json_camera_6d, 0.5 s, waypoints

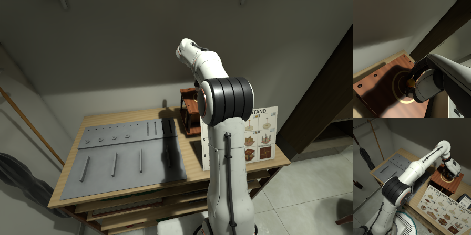R 158 -146 877, 0 75 66, 90 -29 33, 31, tips 22 41 176, 34 93 178, 9 93 178, -14 57 94, -30 55 85. Base. Camera 1568, 0 -74 -67
{"arm": {"position": [0.158, -0.146, 0.877], "rotation": [-0.438, -0.594, 0.674, 0.899, -0.291, 0.327], "gripper": 0.031, "thumb": [0.022, 0.041, 0.176], "index": [0.034, 0.093, 0.178], "middle": [0.009, 0.093, 0.178], "ring": [-0.014, 0.057, 0.094], "little": [-0.030, 0.055, 0.085]}, "base": [0.000, 0.000, 0.000]}

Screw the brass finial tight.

{"arm": {"position": [0.159, -0.145, 0.876], "rotation": [-0.930, -0.248, 0.271, 0.367, -0.625, 0.689], "gripper": 0.030, "thumb": [0.022, 0.040, 0.177], "index": [0.034, 0.093, 0.178], "middle": [0.009, 0.092, 0.178], "ring": [-0.014, 0.057, 0.093], "little": [-0.030, 0.056, 0.085]}, "base": [0.000, 0.000, 0.000]}
